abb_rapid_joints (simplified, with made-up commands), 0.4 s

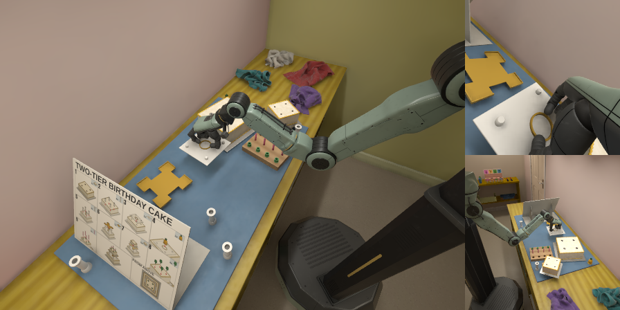R joints -52 28 93 -2 -81 2, 481 537 110, 4 4 -100, 64 76 5, 26, tips 22 26 129, 22 88 131, 8 54 76, -13 51 68. Torso joints 618. Base. Camera -168 654 790, 62 -23 -75, -35 -94 -1
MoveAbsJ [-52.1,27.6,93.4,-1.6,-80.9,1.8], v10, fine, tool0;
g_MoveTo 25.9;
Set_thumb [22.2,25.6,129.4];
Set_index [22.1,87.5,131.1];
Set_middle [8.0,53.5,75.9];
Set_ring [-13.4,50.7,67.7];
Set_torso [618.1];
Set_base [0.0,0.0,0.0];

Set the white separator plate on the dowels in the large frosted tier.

MoveAbsJ [-45.3,29.5,96.2,1.7,-85.9,-2.4], v200, fine, tool0;
g_MoveTo 10.5;
Set_thumb [23.3,42.1,123.7];
Set_index [24.7,71.3,125.0];
Set_middle [8.0,53.6,76.6];
Set_ring [-13.4,50.8,67.6];
